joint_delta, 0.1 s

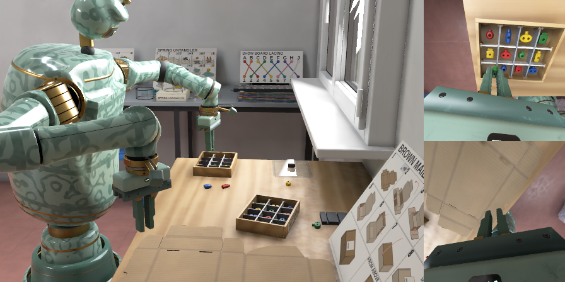R joints 123 95 -111 132 -127 112 46, 345 -402 128, 0 0 -100, -70 -71 0, 12. L joints 88 75 -88 124 111 -100 66, 409 338 65, 0 0 -100, -25 -97 0, 11. Torso joints 241. Base. Camera 569 -1267 574, -9 95 -29, 100 9 -1

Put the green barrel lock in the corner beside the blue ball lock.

R500499500500500500500500 L488529495507486518559498 B500500500
